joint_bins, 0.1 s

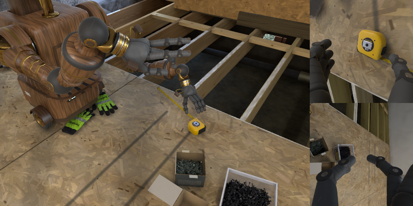R joints 84 2 57 39 -94 -5, 802 -109 641, 57 61 -54, 63 10 77, 22, tips 0 -21 145, 23 102 129, 0 19 147, -23 102 129. L joints 23 21 83 40 -72 -20, 696 325 120, 56 -29 -77, -76 19 -63, 115, tips 0 68 145, 23 -65 147, 0 -65 147, -23 -65 147. Torso joints 16. Camera 1150 -630 1015, -47 62 -63, 80 60 -1

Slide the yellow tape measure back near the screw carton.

128 128 128 128 128 128 45 128 128 128 128 128 128 128 128 128 128 128 128 123 128 131 127 137 165 233 128 128 128 128 128 128 128 128 128 128 128 128 128
